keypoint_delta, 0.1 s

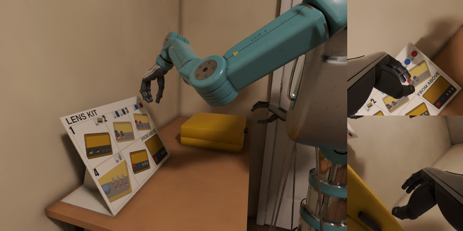R 415 255 1031, -65 45 61, -44 -88 17, 50, tips 15 14 124, 22 79 125, 4 79 125. L -76 137 808, 0 100 0, 86 0 -51, 18, tips 15 -30 124, 21 -63 125, 4 -64 125. Base. Camera 407, 0 24 97, 100 0 0

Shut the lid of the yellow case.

R500475500501502499498494501t500500500i500500500m500500500 L500500500t500501499m500500500
